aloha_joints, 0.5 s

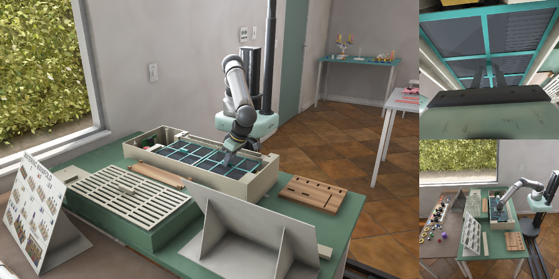R joints -27 57 15 61 -29 79 -44, 599 300 116, 0 -35 -94, 100 1 0, 24. Torso joints 497. Base. Camera 1525 881 688, -74 -54 -40, -58 82 -2
[-0.467, 0.986, 0.261, 1.059, -0.513, 1.373, -0.770, 0.21, 0.497, 0.000, 0.000, 0.000]

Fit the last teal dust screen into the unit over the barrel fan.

[-0.453, 0.971, 0.297, 1.046, -0.539, 1.415, -0.766, 0.21, 0.498, 0.000, 0.000, 0.000]
